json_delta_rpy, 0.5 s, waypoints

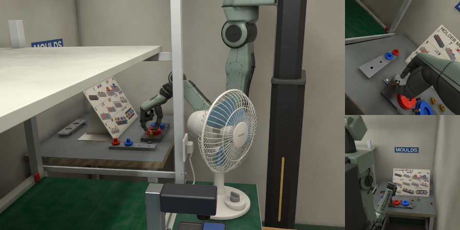R 484 1 866, 4 1 -100, 93 38 4, 14, tips 19 33 148, 20 79 150, 8 54 79, -14 51 71. Base. Camera -149 1437 1371, 33 -90 -27, -94 -33 -3

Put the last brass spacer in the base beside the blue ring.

{"arm": {"position": {"x": 46.3, "y": -151.3, "z": 32.9}, "rotation": {"roll": -8.2, "pitch": -3.9, "yaw": -5.6}, "grip": 0.16, "thumb": {"thumb_x": 0.0, "thumb_y": -2.4, "thumb_z": 0.0}, "index": {"index_x": -0.7, "index_y": 2.5, "index_z": 0.0}, "middle": {"middle_x": -0.1, "middle_y": -1.7, "middle_z": 9.0}, "ring": {"ring_x": 1.0, "ring_y": -2.4, "ring_z": 8.7}}}
